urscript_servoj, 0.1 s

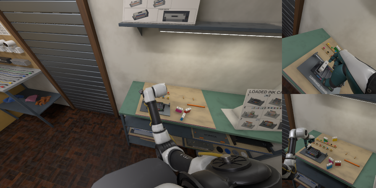R joints 22 1 105 -9 -90 14, 526 -264 122, 1 0 -100, 96 -28 1, 40, tips 15 9 124, 16 84 125, 6 44 74, -10 40 66, -21 39 60. Torso joints 398. Base. Camera 77 -27 665, 69 -22 -69, -31 -95 0
servoj([0.3867, 0.0185, 1.8302, -0.1545, -1.5716, 0.2377])
rq_move(149)
set_thumb([0.015, 0.009, 0.124])
set_index([0.016, 0.084, 0.125])
set_middle([0.006, 0.044, 0.074])
set_ring([-0.010, 0.040, 0.066])
set_little([-0.021, 0.039, 0.060])
set_torso([0.398])
set_base([0.000, 0.000, 0.0000])

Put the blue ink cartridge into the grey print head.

servoj([0.2935, 0.1955, 1.9967, 0.2378, -1.6250, 0.0168])
rq_move(150)
set_middle([0.006, 0.043, 0.073])
set_little([-0.021, 0.039, 0.059])
set_base([0.000, 0.000, 0.0003])
